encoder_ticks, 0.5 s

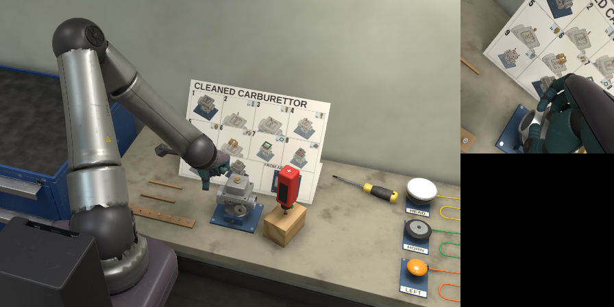R joints -30 51 -46 124 -50 -39 57, 493 -41 134, 0 -5 -100, 100 8 -1, 9, tips 17 30 106, 18 64 108, 6 43 74, -10 40 66, -22 39 60. Torso joints 808. Base. Camera -445 -399 1097, 72 23 -65, 30 -95 0
1709,2628,1529,3455,1480,1605,2700,9,17,30,106,18,64,108,6,43,74,-10,40,66,-22,39,60,808,0,0,2048

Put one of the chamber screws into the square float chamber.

1474,2798,1585,3492,1825,1562,2571,4,17,32,105,19,58,106,6,43,74,-10,40,67,-21,39,60,808,0,0,2048
